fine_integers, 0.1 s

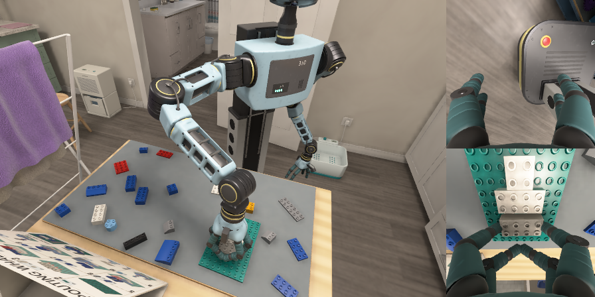R 495 -444 872, 13 -16 -98, 73 68 -1, 56, tips 18 -35 130, 19 38 131, -19 5 124, -19 -5 124. L 59 268 469, 0 -17 -98, 0 -98 17, 112, tips 19 66 131, 19 -66 131, -19 -66 131, -19 66 131. Base. Camera 785 -611 1499, -70 36 -62, 44 90 3
49453,-44356,87236,11788,27067,-1363,5628,1847,-3472,13026,1857,3775,13101,-1857,529,12367,-1857,-519,12365,5881,26762,46891,29660,31,-37,11170,1857,6607,13106,1857,-6606,13106,-1857,-6607,13105,-1857,6608,13105,0,0,0

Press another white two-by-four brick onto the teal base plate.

49454,-44369,87119,11761,27068,-1346,4172,1850,51,11842,1857,-1433,10799,-1857,-1061,11403,-1857,1068,11402,5883,26775,46885,29652,30,-36,11170,1857,6611,13104,1857,-6614,13101,-1857,-6614,13101,-1857,6613,13101,0,2,-1
